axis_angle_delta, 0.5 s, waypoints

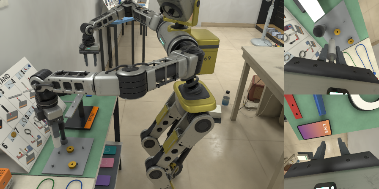R 469 -314 897, 0 0 -100, 99 -11 0, 40. L 555 318 913, 0 0 -100, -55 83 0, 24. Base. Camera 324 1006 1472, -11 -85 -52, -99 12 1

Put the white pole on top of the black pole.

right position: 0.0 0.0 0.0
left position: -3.0 -3.5 14.5; rotation: -0.02 -0.01 1.00 9.5; gripper: 0.0
base: 0.0 0.0 0.0
